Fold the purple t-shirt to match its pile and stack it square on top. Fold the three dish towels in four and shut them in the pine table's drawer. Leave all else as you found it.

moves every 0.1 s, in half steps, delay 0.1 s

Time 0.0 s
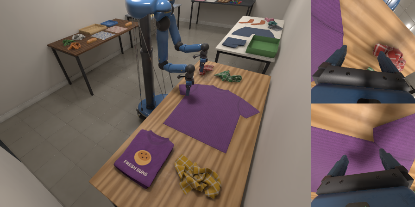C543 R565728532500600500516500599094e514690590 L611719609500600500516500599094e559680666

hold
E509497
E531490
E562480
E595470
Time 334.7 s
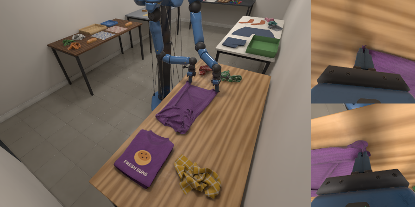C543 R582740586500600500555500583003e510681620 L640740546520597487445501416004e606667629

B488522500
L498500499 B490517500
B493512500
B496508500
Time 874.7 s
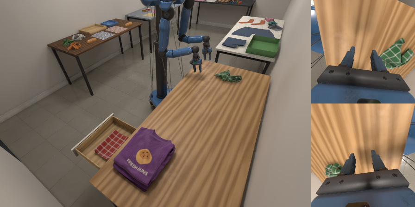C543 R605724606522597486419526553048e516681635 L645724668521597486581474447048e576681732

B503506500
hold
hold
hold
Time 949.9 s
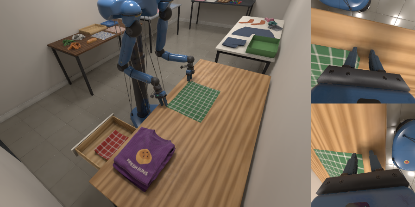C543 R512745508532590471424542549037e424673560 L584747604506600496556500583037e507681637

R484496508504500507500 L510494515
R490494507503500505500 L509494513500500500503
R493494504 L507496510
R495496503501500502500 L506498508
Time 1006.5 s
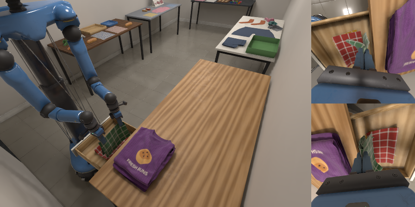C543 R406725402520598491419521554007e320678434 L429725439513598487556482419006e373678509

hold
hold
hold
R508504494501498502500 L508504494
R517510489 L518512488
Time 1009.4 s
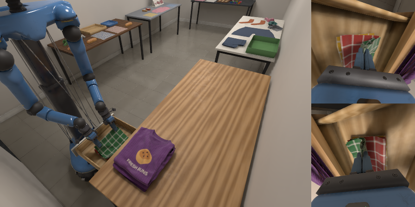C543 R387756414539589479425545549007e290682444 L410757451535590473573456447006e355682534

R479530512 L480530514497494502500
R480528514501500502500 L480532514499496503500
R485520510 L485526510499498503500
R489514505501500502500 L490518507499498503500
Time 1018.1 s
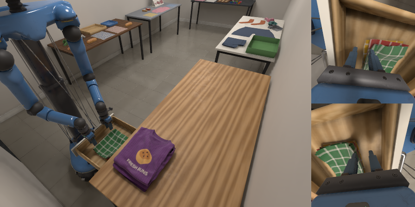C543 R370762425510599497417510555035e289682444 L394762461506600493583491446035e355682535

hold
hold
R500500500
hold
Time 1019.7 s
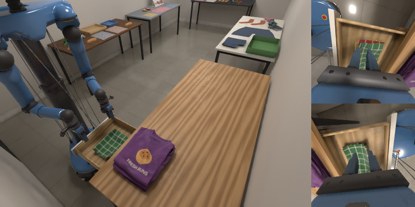C543 R367734413521597486419525553032e280681448 L406736467517598488582479446021e351682540

R496478466495500493500 L534482501498500494500
R498488482 L519490499
hold
hold
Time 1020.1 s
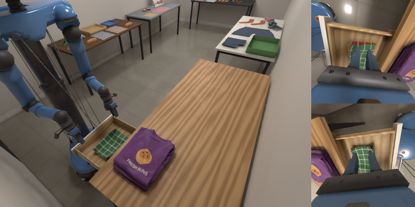C543 R366729405526595483420531552032e280680451 L413731467521597486581475447021e352682538

hold
hold
hold
L498500501
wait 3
R514506503501500502504 L499506488501500502503
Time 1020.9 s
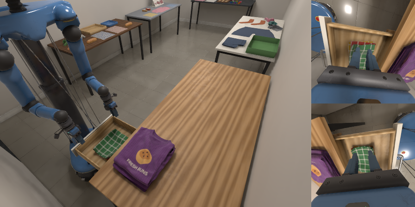C543 R366729405526595483420531552032e280680450 L413731467521597486581475447021e351682538

R526516506503500505510 L500514478502500503512
R536526510506500508500 L501520470502500506500
R544532511507500510510 L501526466503500508520
R544534511507500510500 L498532465506500508500
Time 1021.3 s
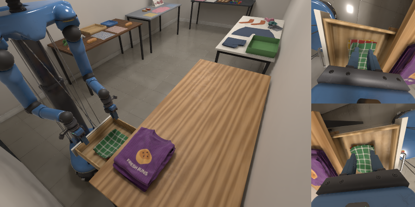C543 R373733407522597486419526553047e285681447 L413735462518598488582478446034e354682534

R537536511507500510506 L497534468506500508509
R531536510507500510500 L498534472506500508500
R526538509507500510506 L497536478506500508509
R520540508507500510500 L496538481503500508500
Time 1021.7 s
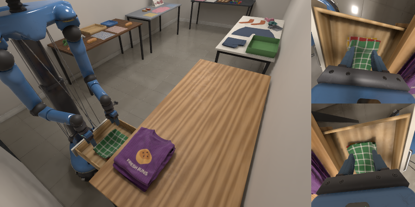C543 R381743409512599492417515554059e299682441 L413744455511599493583487446059e361682525

R515540507507500510503 L497538485503500508503
R508540504506500508500 L496540491505500507500
R502542503503500505500 L494542492
R499544503 L494546495501500502500
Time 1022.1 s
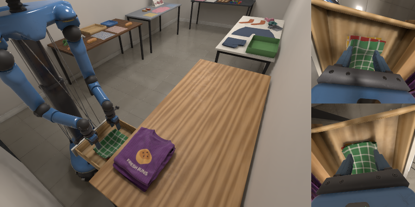C543 R384752411506600496417507555062e305682439 L412753452506600496583492445062e364681520

R499544503 L498546497
R500534500500500500500 L499538498
R500524500 L499526498
R500512500 L500512500
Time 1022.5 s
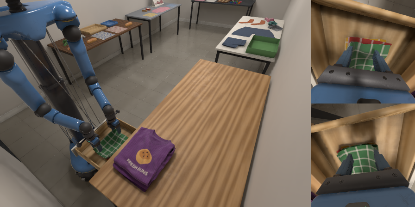C543 R384760411506600496417507555062e307681439 L411761452506600496583493445062e365681518

hold
hold
hold
R500500500 L500500500
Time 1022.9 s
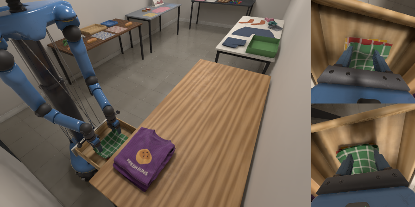C543 R384761411506600496417507555062e307681439 L411762452506600496583493445062e366681518

R500504500 L500504500
R498506501 L500506500
R497508502 L498506501
R497510502 L499508503
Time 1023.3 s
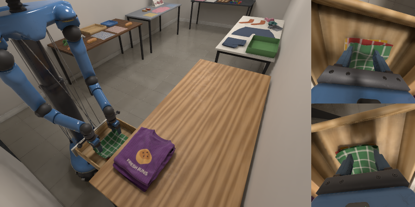C543 R383762411506600496417507555062e307681439 L411763452506600496583493445062e366681518

R496510501 L498510504
R496510501 L498508504
R497510502 L498508501
R497510502 L498508501
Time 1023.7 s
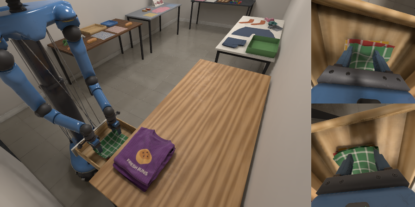C543 R383764411506600496417507555062e307681439 L411765452506600496583493445062e366681518

R497510502 L499508503
R497510502 L498508504
R497508502 L499508503
R496508501 L499508503
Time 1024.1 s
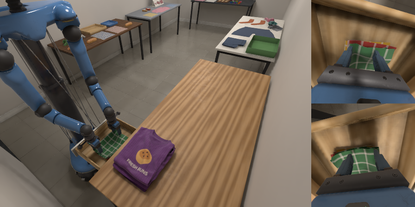C543 R382766412506600496417507555062e307681439 L411767453506600496583493445062e366681518

R496510501 L498508501
R497510502 L498508501
R497510502 L499508503
R497510502 L499510503
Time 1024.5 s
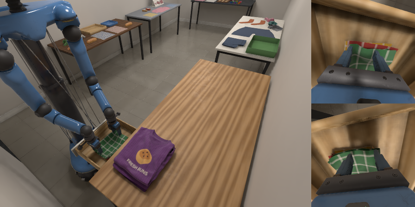C543 R381769412506600496417507555062e307681439 L411769453506600496583493445062e366680517

R497510502 L499510503
R498510501 L499508503
R497510499 L498508504
R496510501 L499508503
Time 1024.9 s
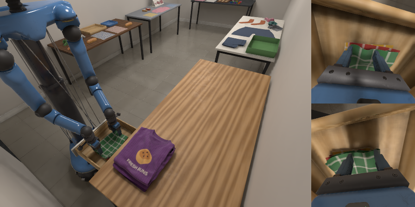C543 R380771412506600496417507555062e307681439 L410771454506600496583493445062e366680517

R497508502 L498506501
R498506501 L500504500
hold
hold
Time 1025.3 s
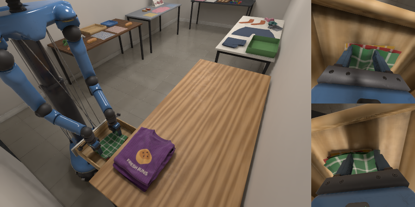C543 R380773413506600496417507555062e307681439 L410772454506600496583493445062e366680517

hold
R500498500 L498498501
R500486500 L498486501
R500468500 L500470500
R500452500 L502452499
R500440500 L500440500
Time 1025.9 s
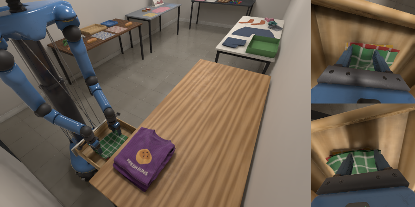C543 R380769412506600496417507555062e306681439 L410769454506600496583493445062e365681518

R500436500499500498500 L499436503503500501500
R498436501497500495500 L501436502
R497434502495500493500 L503436505
R495434503496500491500 L508436512
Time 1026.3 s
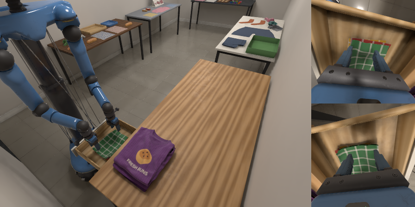C543 R380755412508600494417510555062e301682441 L410755454506600497583493445062e363681521

R493436505495500489500 L511438517
R492442506493500490500 L512440518
R493452507492500488500 L512446521500500500500
R496460508492500488500 L514450524
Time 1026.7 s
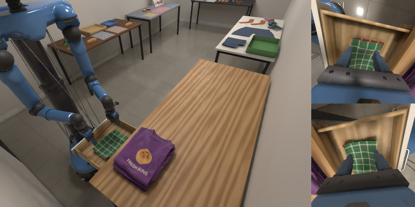C543 R378741413516598490418518554062e293682443 L413741458506600497583493445062e362682524

R497464509492500488500 L520452530
R497468514492500488500 L525456536
R497472517492500488500 L528460544
R498476518493500490500 L529464546
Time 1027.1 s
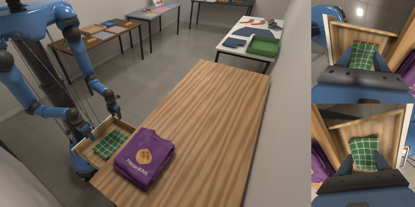C543 R378732416526595483420531552062e284681445 L418729466506600496583493445062e361682527

R499484513494500492500 L523472537
R501492509495500493500 L518482526
R499498506 L510492515
hold
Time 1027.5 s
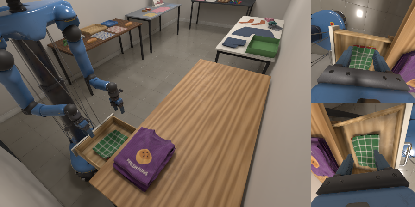C543 R377729419531593479422537551062e281681445 L422724473506600496583493445062e361682527

hold
hold
B496500500
B483500500
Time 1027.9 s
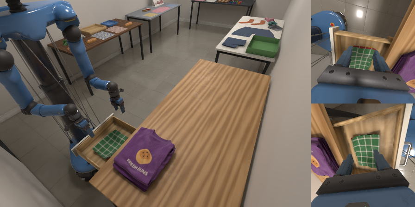C543 R377729419531593480422537551062e281681445 L423724473506600497583493445062e361682527

B467500500
B456500500
B454500500
B460500500
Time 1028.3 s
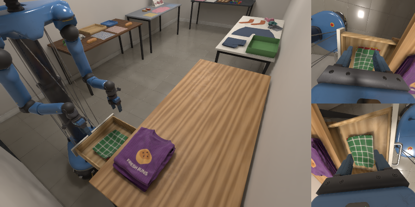C543 R365729427531593480422537551062e266681455 L411724481505600497583494445062e347682537

B474500500
hold
hold
hold
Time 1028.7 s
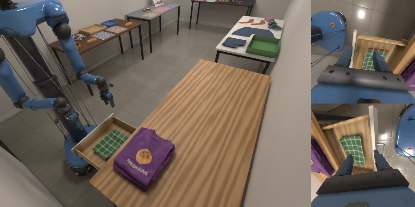C543 R355728434532593479423538551062e260681459 L401723488506600496583492445062e341682541

hold
hold
hold
hold
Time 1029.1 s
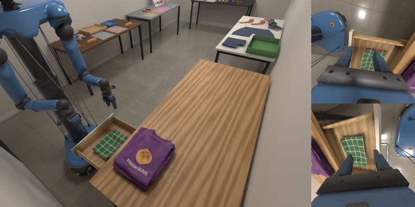C543 R359729432531593480422537551062e261681459 L404724486505600497583494445062e342682541

hold
hold
hold
R500502500 L500502500 B500500500
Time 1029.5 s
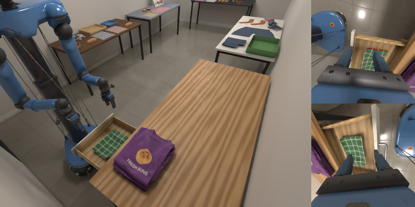C543 R357729433531593480422537551062e261681459 L402724487506600497583493445062e341682541

R497510502e500512500 L497510502e500512500
R497526502e500530500 L497526502e500530500
R498542501e500540500 L498540501e500540500
R502550499e500540500 L502550499e498542501
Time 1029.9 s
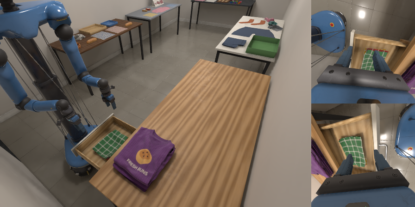C543 R357733433531593479422537551062e261686459 L402728487506600496583493445062e341687541

R502550499e500540500 L503550498e498540501
R500542500e500540500 L500542500e500540500
R498538501e500540500 L498538501e500540500
R498532501e500540500 L498532501e502540499
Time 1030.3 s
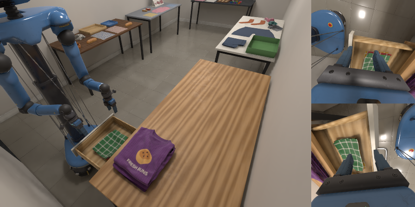C543 R357743433531593480422537551062e261693459 L403738487506600497583493445062e341694541

R500518500e502534499 L500518500e502534499
hold
hold
hold
